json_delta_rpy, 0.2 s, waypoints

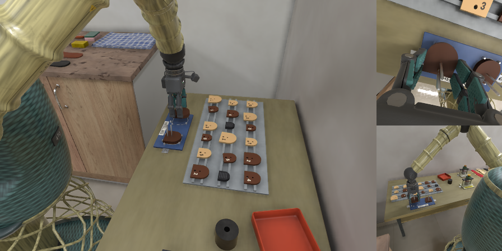R 553 232 56, 2 -2 -100, -29 -96 1, 57. Base. Camera 535 -573 591, 5 79 -61, 99 -10 -4

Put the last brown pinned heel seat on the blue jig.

{"arm": {"position": {"x": -5.2, "y": 1.0, "z": -6.5}, "grip": 0.47}, "base": {"forward": 0.1, "left": 0.0, "turn_left": 0.0}}
